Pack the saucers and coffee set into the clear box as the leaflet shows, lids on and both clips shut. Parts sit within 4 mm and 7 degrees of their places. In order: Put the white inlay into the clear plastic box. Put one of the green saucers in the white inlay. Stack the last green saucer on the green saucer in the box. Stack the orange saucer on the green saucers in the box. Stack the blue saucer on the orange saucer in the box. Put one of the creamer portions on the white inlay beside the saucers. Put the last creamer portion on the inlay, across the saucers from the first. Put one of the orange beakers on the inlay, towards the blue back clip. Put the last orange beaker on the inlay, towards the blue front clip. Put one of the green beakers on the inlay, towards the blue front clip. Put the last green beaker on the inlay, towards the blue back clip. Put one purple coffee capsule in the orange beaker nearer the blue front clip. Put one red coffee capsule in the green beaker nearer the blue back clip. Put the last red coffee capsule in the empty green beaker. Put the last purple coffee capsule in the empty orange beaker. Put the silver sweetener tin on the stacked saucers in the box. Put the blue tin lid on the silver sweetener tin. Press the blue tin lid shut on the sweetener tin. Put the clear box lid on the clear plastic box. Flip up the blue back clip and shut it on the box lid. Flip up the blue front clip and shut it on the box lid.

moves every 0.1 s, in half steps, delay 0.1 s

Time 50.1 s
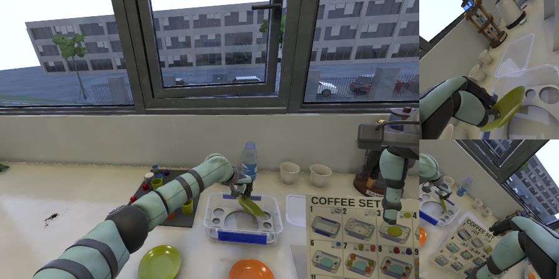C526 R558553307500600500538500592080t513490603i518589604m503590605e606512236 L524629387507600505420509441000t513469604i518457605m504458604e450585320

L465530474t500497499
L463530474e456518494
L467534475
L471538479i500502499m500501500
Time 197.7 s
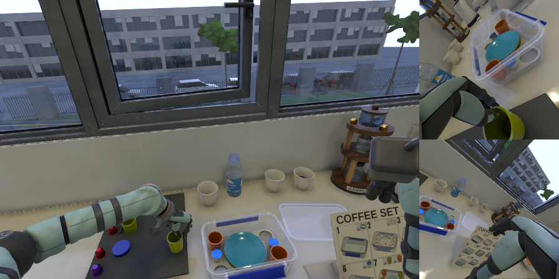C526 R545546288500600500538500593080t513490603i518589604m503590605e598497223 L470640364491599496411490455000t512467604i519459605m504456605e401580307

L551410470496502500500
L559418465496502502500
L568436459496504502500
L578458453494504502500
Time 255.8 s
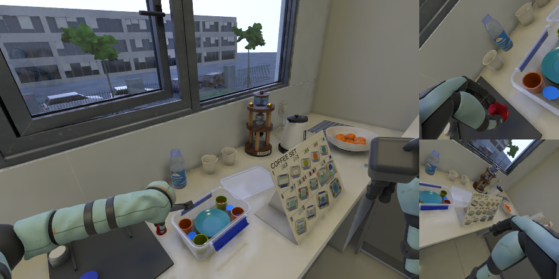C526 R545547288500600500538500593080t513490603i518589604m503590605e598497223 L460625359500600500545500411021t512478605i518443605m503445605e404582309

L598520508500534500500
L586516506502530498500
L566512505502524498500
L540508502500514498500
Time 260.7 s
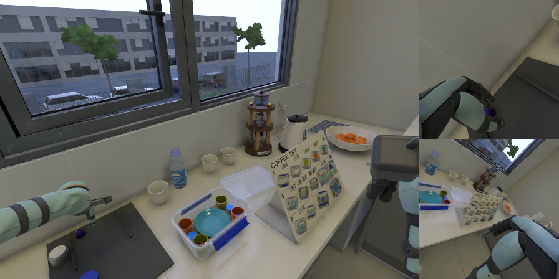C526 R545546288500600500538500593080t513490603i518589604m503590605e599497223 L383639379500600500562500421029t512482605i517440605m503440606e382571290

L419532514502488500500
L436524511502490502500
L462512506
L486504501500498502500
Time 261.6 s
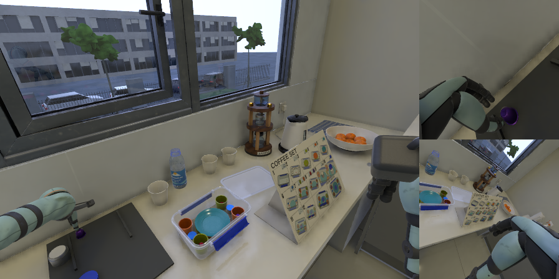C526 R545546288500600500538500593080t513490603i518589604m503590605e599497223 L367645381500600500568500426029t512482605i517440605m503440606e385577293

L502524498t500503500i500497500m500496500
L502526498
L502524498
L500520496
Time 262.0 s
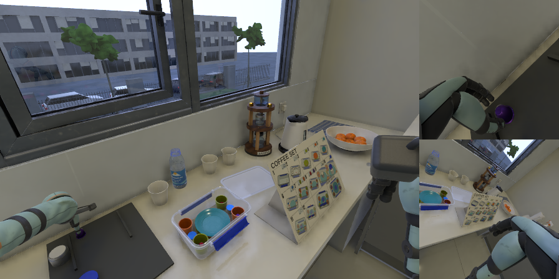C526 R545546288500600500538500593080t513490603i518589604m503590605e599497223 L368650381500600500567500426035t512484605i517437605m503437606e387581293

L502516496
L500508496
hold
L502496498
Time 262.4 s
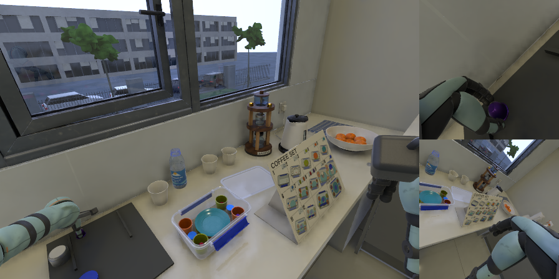C526 R545546288500600500538500593080t513490603i518589604m503590605e599497223 L368654381500600500568500426035t512485605i517437605m503436606e387583294

hold
Lt501496500i500503500m500503500
Lt501494500i500505500m500506500
Lt500494500i500505500
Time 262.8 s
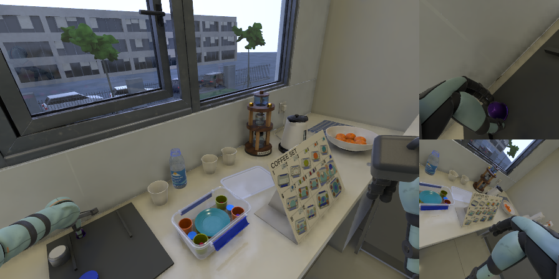C526 R545546288500600500538500593080t513490603i518589604m503590605e599497223 L368654381500600500568500426032t513483605i517438605m503438606e388583294

Lt500495500i500505500m500506500
Lt500495500i500505500m500506500
Lt500500499i501500500m500506500
Lt500498499i500502499m500501499
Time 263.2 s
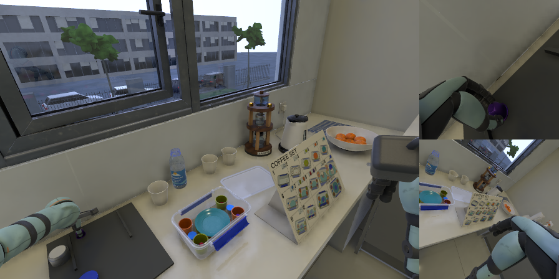C526 R545546288500600500538500593080t513490603i518589604m503590605e599497223 L368654381500600500568500426023t513479605i517443606m503444606e388583294

Lt500493499i500504499m500501499
L502492496t501492499
L506470496500498500500t500494499
L512448495502500500500
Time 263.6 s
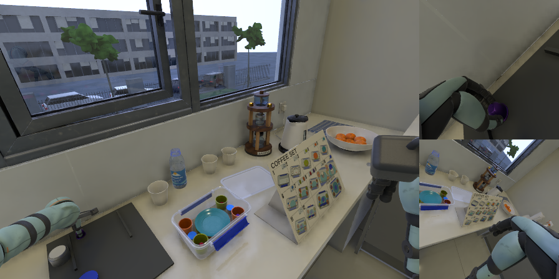C526 R545546288500600500538500593080t513490603i518589604m503590605e599497223 L368653381500600500568500426022t513478605i518443605m503444606e387581293

L524444495502514500500m500502499
L540452496500530500500
L550460496498536500500t501494499i500504499
L554462496500536498500t501493498i500505499
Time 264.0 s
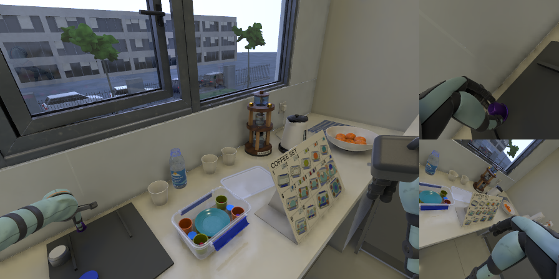C526 R545546288500600500538500593080t513490603i518589604m503590605e599497223 L374643381499600501556501417022t512478605i518443605m503444605e382574290

L556464496500536498500e492468494
L558466493500536500500
L558464493500536500500
L556464496500536498500
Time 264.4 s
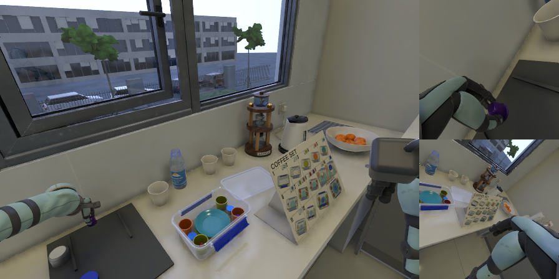C526 R545547288500600500538500593080t513490603i518589604m503590605e599497224 L387637381499600500532501405022t513478604i518443605m503444605e381568289

L556464496500536498500
L556466496500536500500
L558466495500536500500
L558468495500536498500
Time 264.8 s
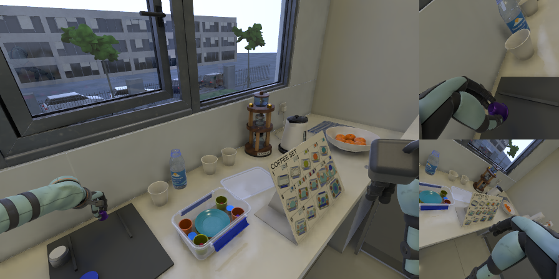C526 R545547288500600500538500593080t513490603i518589604m503590605e599497224 L399630381500600500505500400022t513478604i518443605m503444605e380564289

L558472495500536498500
L558474495500536500500
L558478495500536500500
L558484493500534500500
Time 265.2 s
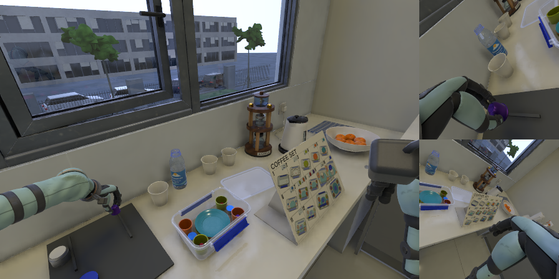C526 R545547288500600500538500593080t513490603i518589604m503590605e599497224 L412624381500600500477500403022t513478604i518443605m503444605e382565291

L560486493500534500500
L560488495500536500500
L560494495500536498500
L562498495500536498500
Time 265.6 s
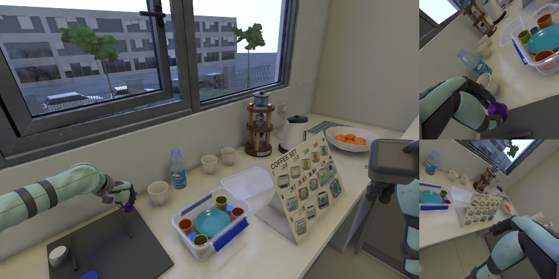C526 R545547288500600500538500593080t513490603i518589604m503590605e599497224 L425622381500600501452500412022t513478604i518443605m503444605e385569295

L562502495500536500500
L562504493500536500500
L562508493500534500500
L562510495500534500500
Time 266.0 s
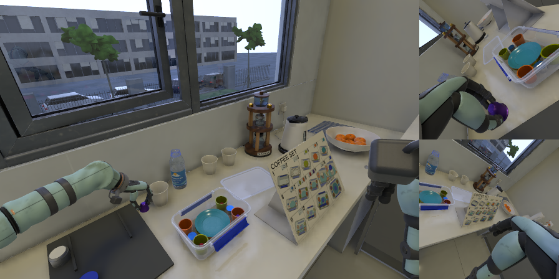C526 R545547288500600500538500593080t513490603i518589604m503590605e599497223 L439624381500600500430500429022t513478604i518443605m503444605e391576300

L562510495500536498500
L564510495500536500500
L564510495502536500500
L562510493502536500500
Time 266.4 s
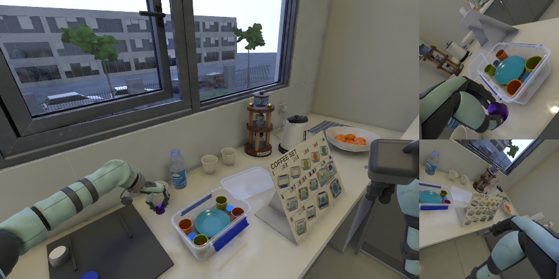C526 R545547288500600500538500593080t513490603i518589604m503590605e598497223 L452627381500600500413500451022t513478604i518443605m503444605e401582307

L562512493500534500500
L560510495500532500500
L550508496500528500500
L536504496500520500500
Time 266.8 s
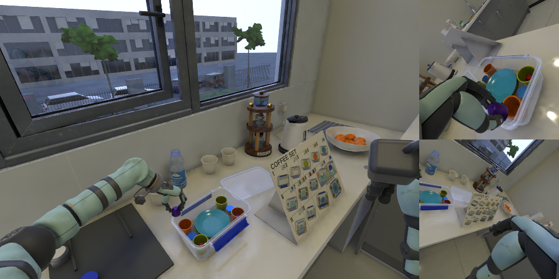C526 R545547288500600500538500593080t513490603i518589604m503590605e598497223 L465630381500600500403500475022t513478604i518443605m503444605e412586312

L520500495502510500500
hold
hold
hold
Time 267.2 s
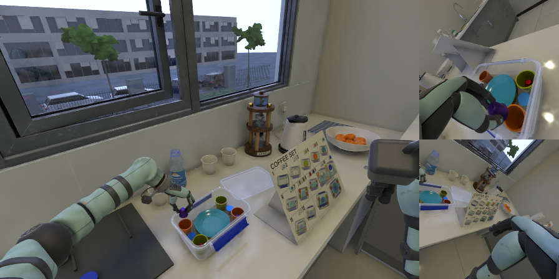C526 R545547288500600500538500593080t513490603i518589604m503590605e598497223 L469631381500600501402500482022t513478604i518443605m503444605e414586313

L500496498
hold
L500508498
L498532496498500498500
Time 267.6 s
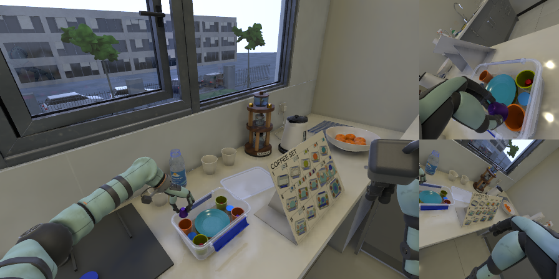C526 R545547288500600500538500593080t513490603i518589604m503590605e598497223 L469632381500600501402500482022t513478604i518443605m503444605e414587313

L498546494498500496500
L500542496
L502536498
L500530498
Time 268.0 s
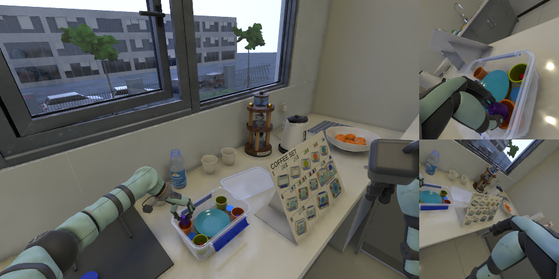C526 R545547288500600500538500593080t513490603i518589604m503590605e598497223 L469642381502600500402502482022t513478604i518443605m503444605e417591312

L500520496
L500508496
hold
Li499506498
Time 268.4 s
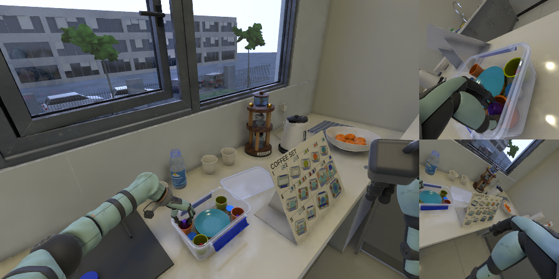C526 R545547288500600500538500593080t513490603i518589604m503590605e598497223 L468646380502600500402502482022t513478604i518443605m503444605e418593312

hold
hold
Lt500495499i500504499
Lt500498500i500501500m500501500
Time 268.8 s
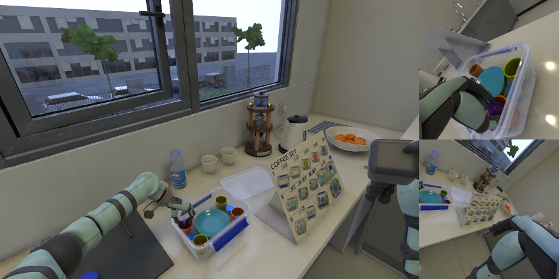C526 R545547288500600500538500593080t513490603i518589604m503590605e598497223 L468646380502600500402502482022t513478604i518443605m503445605e418593312

Lt500501500i500499500m500499500
Lt500501500i500499500m500498500
Lt500502500i500498500m500497500
Lt500502500i500498500
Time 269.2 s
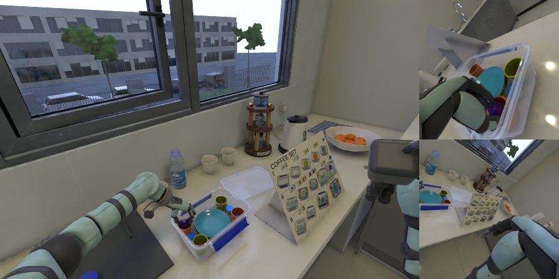C526 R545547288500600500538500593080t513490603i518589604m503590605e598497223 L469646380502600500402502482025t512480604i518441605m503443605e418593312

hold
Lt500502500
L500492498t500503500
L500472498
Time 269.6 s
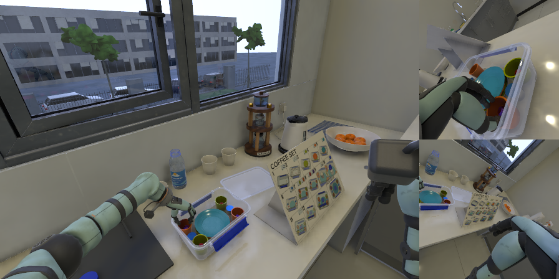C526 R545547288500600500538500593080t513490603i518589604m503590605e598497223 L469645381502600500402502482027t512480604i518440605m503441605e418593312

L500454496t501503500
L500448496t501501500m500498500
L500454498t500499500
L500472498
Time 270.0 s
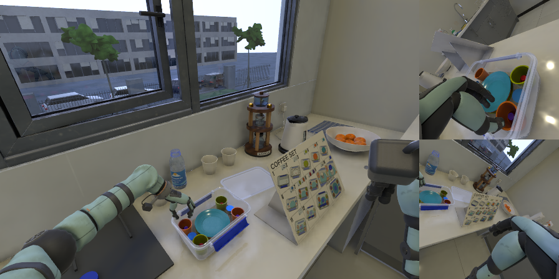C526 R545547288500600500538500593080t513490603i518589604m503590605e598497223 L468636381502600500402502482030t513482604i518440605m503440605e415589313

L502488498
hold
hold
L474492491500494500500t500503500i500497500m500497500
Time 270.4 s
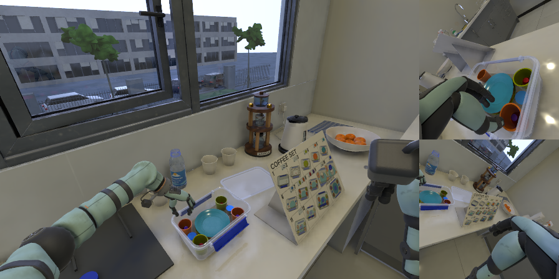C526 R545547288500600500538500593080t513490603i518589604m503590605e598497223 L469635381502600500402502482029t513481604i518440605m503439605e415588313

L443488486500488500500t500509500i500491500m500492500
L417486484500482500500t500514500i500486500m500487500
L401486480500478500500t500517500i500484500m501484500
L397486479500476500500e422472457
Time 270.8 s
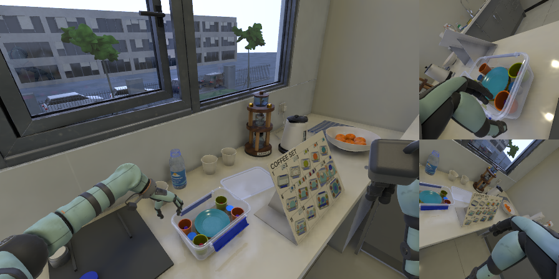C526 R545547288500600500538500593080t513490603i518589604m503590605e598497223 L452633377502600500405502469055t512494605i518426606m503427606e400586305

L397484479498476502500e430468457
L397486481498478502500i500498500e440470457
L397490481500478500500
L395494479500476500500
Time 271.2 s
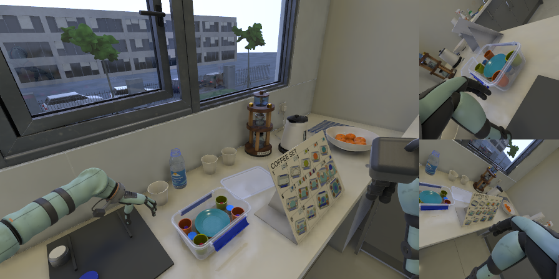C526 R545547288500600500538500593080t513490603i518589604m503590605e599497223 L429630372502600500412502453068t512501604i518421605m504421605e386578294

L395498479498476502500
L397504479500478502500
L397510481500476502500
L397516480500476502500
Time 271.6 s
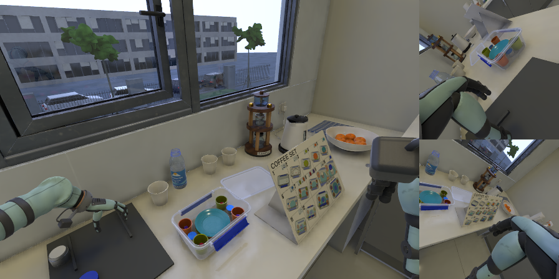C526 R545546288500600500538500593080t513490603i518589604m503590605e599497223 L406632367501600500422501437068t512501604i518420605m504421605e378573283

L399520480500478502500
L401522478500478502500
L399524478500476502500
L399524480500476502500
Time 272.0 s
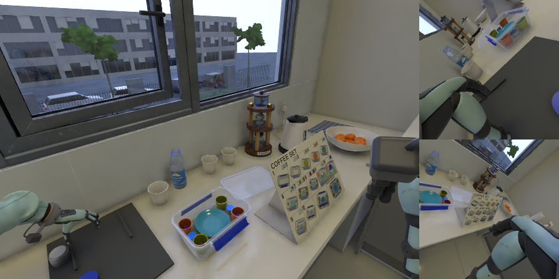C526 R545547288500600500538500593080t513490603i518589604m503590605e599497223 L383637362500600500434501424068t512501604i518420605m504421605e374574276

L405522480498478500500
L421518483498482502500
L443514488500486502500
L472506491
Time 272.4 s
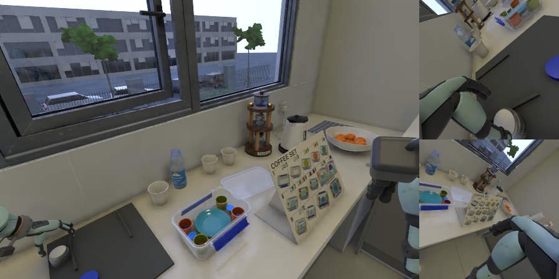C526 R546546288500600500538500593080t513490603i518589604m503590605e599497224 L366642358501600500446500416068t512501604i518420605m504421605e375578275

L494498496500498502500
hold
hold
hold
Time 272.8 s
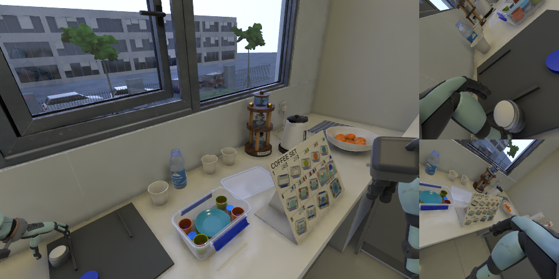C526 R546547288500600500538500593080t513490603i518589604m503590605e599497224 L365642358500600500447499415068t512501604i518420605m504421605e374578274

hold
L502516498e506508508
L502534498
L500538500502500500500
L500534500
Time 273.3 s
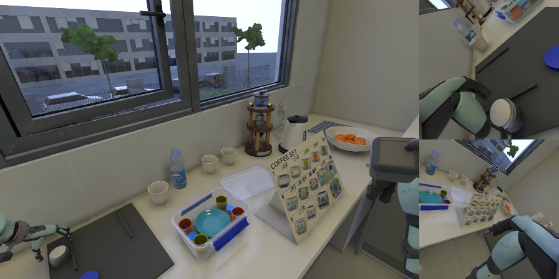C526 R546547288500600500538500593080t513490603i518589604m503590605e599497224 L365648358500600500446500416068t512501604i518420605m504421605e376582276

L502528498
L502520496
L500510496
hold
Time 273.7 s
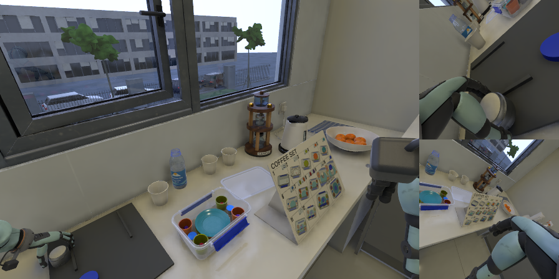C526 R546547288500600500538500593080t513490603i518589604m503590605e599497223 L364654358500600500446500416068t512501604i518420605m504421605e378586278

hold
hold
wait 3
L502494496
hold
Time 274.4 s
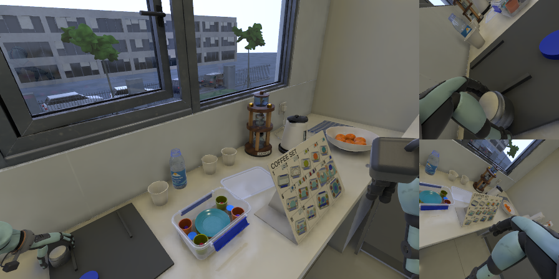C526 R546547288500600500538500593080t513490603i518589604m503590605e599497224 L364654358500600500446500416068t512501604i518420605m504421605e378586277

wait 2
Lt500494500i500505500m500505500
hold
Lt500494500m500505500
Lt500495500i500504500m500505500
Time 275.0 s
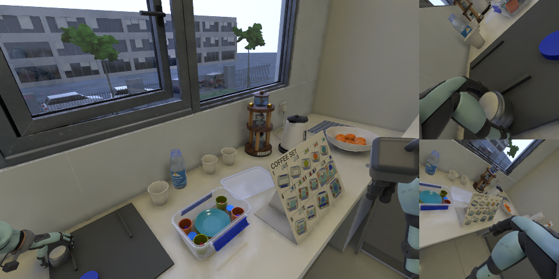C526 R546547288500600500538500593080t513490603i518589604m503590605e599497224 L365654358500600500446500416059t513497604i518425605m504425605e378586277

Lt500495500i500505500m500505500
Lt500495500m500505500
Lt500500501i500499500m500505500
Lt500496500i500502500m500501500
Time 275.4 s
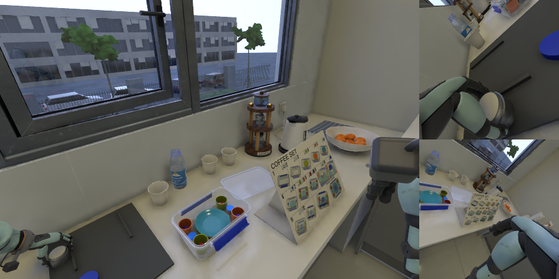C526 R546547288500600500538500593080t513490603i518589604m503590605e599497224 L365654358500600500446500416052t513493605i518428605m504430606e378586277

Lt501489500i500506500m500502500
Lt501482498i500510499m500504499
L504484498t501482498i499511499m500506499
L510458500i499511499m500507498
L532442505
L567444511m500506499
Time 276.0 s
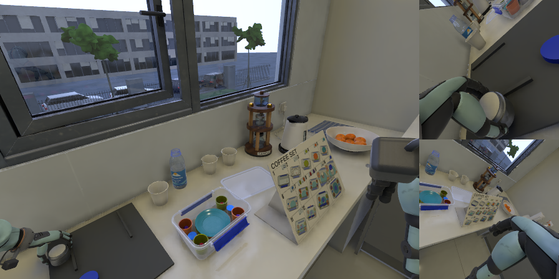C526 R546547288500600500538500593080t513490603i518589604m503590605e599497223 L366649359500600500447500415050t513492605i518429605m504430605e376581275

L591452514500500498500
L599458514e496454510
L599460514500502498500e501454518
L599462514
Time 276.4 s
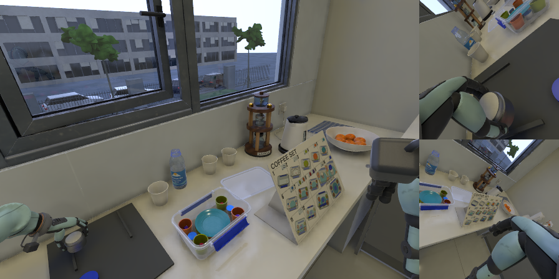C526 R546547288500600500538500593080t513490603i518589604m503590605e599498224 L385640363500600500447500416050t513492605i518429605m503430605e374571277

L601464516
L601458516
L599460514500502500500
L599464516
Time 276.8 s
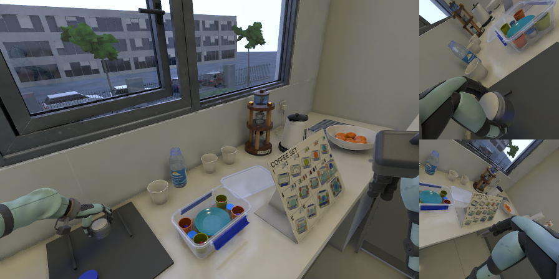C526 R545546287500600500538500593080t513490603i518589604m503590605e599497223 L407631367500600500446500416050t513492605i518429605m503430605e376563283

L601470516
L603476516
L605480515
L605486515
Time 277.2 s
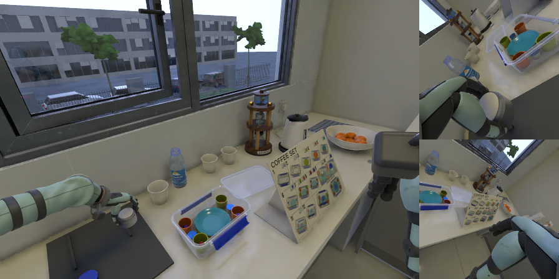C526 R545546287500600500538500593080t513490603i518589604m503590605e598497223 L429626372500600500445499416050t513492605i518429605m503430605e382567292

L605492515502502498500
L605498515
L605502515
L605504515t500483497
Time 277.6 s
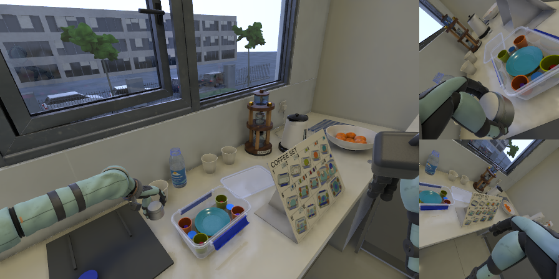C526 R545546287500600500538500593080t513490603i518589604m503590605e598497223 L452626377500600500445500417050t513492605i518429605m503430605e394576303

L603504516500502500500
L603504514
L603506514
L603506516
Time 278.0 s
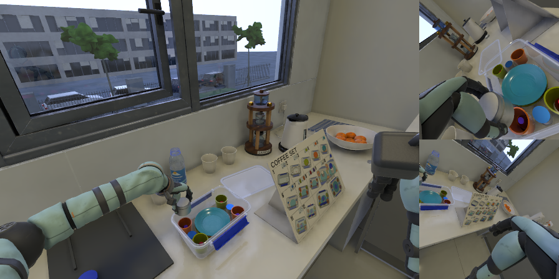C526 R545546287500600500538500593080t513490603i518589604m503590605e598497223 L474628382500600499444499417050t512491604i518429605m503430605e411583312

L591504512
L570502507
L544500504
L518498501
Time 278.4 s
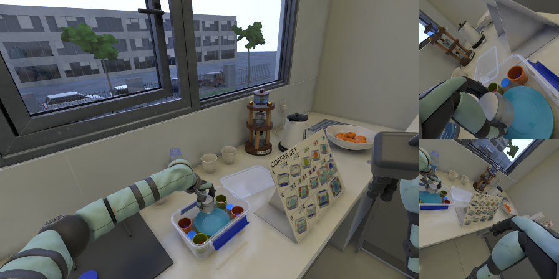C526 R545546287500600500538500593080t513490603i518589604m503590605e598497223 L492629386500600499444499417050t512491604i518429605m503430605e424585317

L502496498
hold
hold
hold
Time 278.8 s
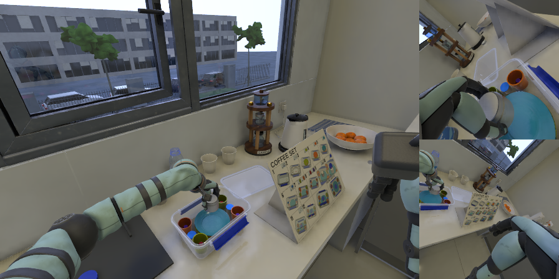C526 R545546287500600500538500593080t513490603i518589604m503590605e598497223 L493630386500600500444500417050t512491604i518429605m503430605e425585317

hold
L498498498
hold
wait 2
L502516496502502500500
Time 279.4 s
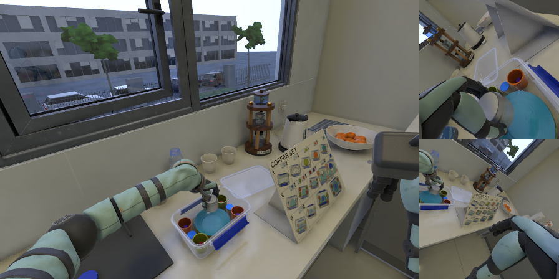C526 R545546287500600500538500593080t513490603i518589604m503590605e598497223 L493630386500600500444500417050t512491604i518429605m503430605e425586317

L502540494504502500500
L502554494
L502558496
L500550496
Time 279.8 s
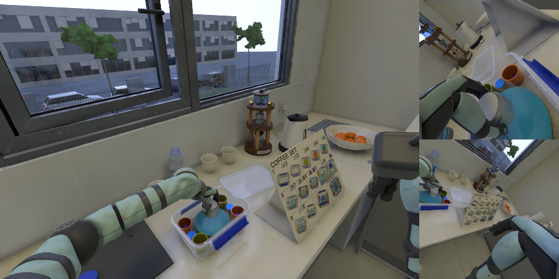C526 R545546287500600500538500593080t513490603i518589604m503590605e598497223 L494640386500600501443501418050t512491604i518429605m503430605e426591315

L500534496
L500526498
L498522498
L500512496
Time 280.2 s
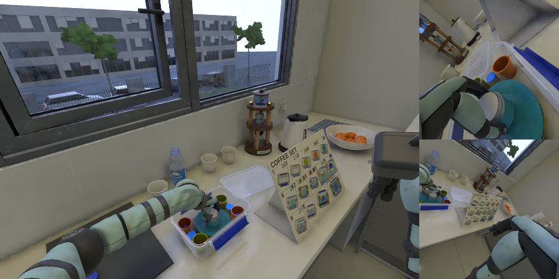C526 R545546287500600500538500593080t513490603i518589604m503590605e598497223 L493648386500600501443501418050t512491604i518429605m503430605e428594314

hold
hold
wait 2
Lt501487499i500508499m501505499
Lt500496500i500503500m500502500
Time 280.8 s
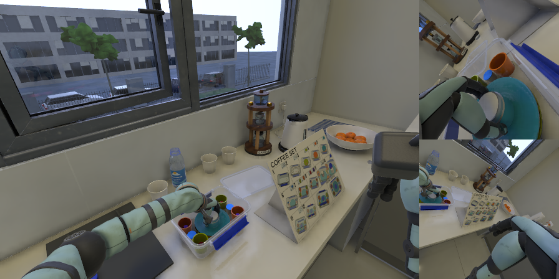C526 R545546287500600500538500593080t513490603i518589604m503590605e598497223 L493650386500600501443501418050t512492604i518429605m503430605e428595314

Lt500501500i500499500m500499500
Lt500501500i500499500
Lt500501500i500498500m500498500
Lt500502500i500497500m500497500
